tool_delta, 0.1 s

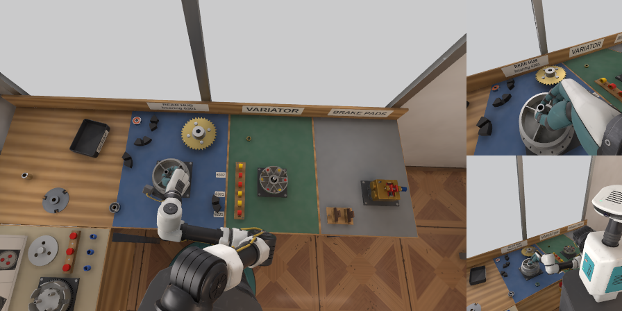R -238 975 264, -54 72 44, 63 0 78, 6, tips 17 31 124, 16 59 126, 7 44 64, -10 43 57, -22 41 52. Base. Camera 1074, 1 95 32, 100 -1 0

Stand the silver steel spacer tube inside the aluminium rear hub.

R498499501500504500494t500513496i502487495m500501499r500500499l500501500 B500500500
